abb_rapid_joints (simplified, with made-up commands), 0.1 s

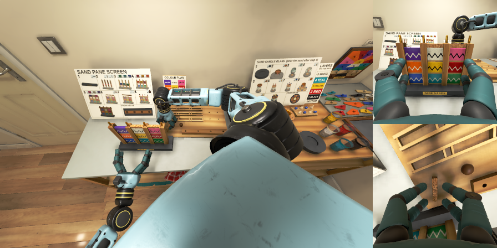R joints 36 53 -53 95 -120 83 13, 459 -294 48, 1 0 -100, -94 -35 -1, 28, tips 18 -22 131, 19 21 131, -19 22 131, -19 -22 131. L joints 20 37 -80 106 77 32 42, 398 -54 149, 65 -75 9, -75 -66 0, 110, tips 19 63 131, 19 -63 131, -19 -63 131, -19 63 131. Torso joints 770. Base. Head -49 55. Camera 100 -55 659, 37 -43 -82, -75 -66 0
T_ROB_R: MoveAbsJ [36.2,52.7,-53.2,94.9,-120.4,82.8,13.5], v10, fine, tool0;
T_ROB_R: g_MoveTo 27.5;
T_ROB_R: Set_thumb [18.4,-22.2,131.4];
T_ROB_R: Set_index [18.6,21.5,131.2];
T_ROB_R: Set_middle [-18.6,22.2,131.0];
T_ROB_R: Set_ring [-18.6,-22.0,131.1];
T_ROB_L: MoveAbsJ [20.2,37.4,-79.8,105.8,77.2,31.7,42.4], v10, fine, tool0;
T_ROB_L: g_MoveTo 109.9;
T_ROB_L: Set_thumb [18.6,63.1,131.4];
T_ROB_L: Set_index [18.6,-63.0,131.0];
T_ROB_L: Set_middle [-18.6,-63.2,131.2];
T_ROB_L: Set_ring [-18.6,63.1,130.9];
Set_torso [769.9];
Set_base [0.0,0.0,0.0];
Set_head [-48.5,55.3];

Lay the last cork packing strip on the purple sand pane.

T_ROB_R: MoveAbsJ [35.9,51.4,-54.1,92.6,-121.4,81.6,12.5], v100, fine, tool0;
T_ROB_R: g_MoveTo 27.9;
T_ROB_R: Set_index [18.6,21.3,130.7];
T_ROB_R: Set_middle [-18.6,22.5,131.1];
T_ROB_R: Set_ring [-18.6,-22.2,131.2];
T_ROB_L: g_MoveTo 109.6;
T_ROB_L: Set_index [18.6,-63.1,130.6];
T_ROB_L: Set_middle [-18.6,-62.9,130.6];
T_ROB_L: Set_ring [-18.6,62.8,131.0];
Set_base [0.0,0.1,0.0];
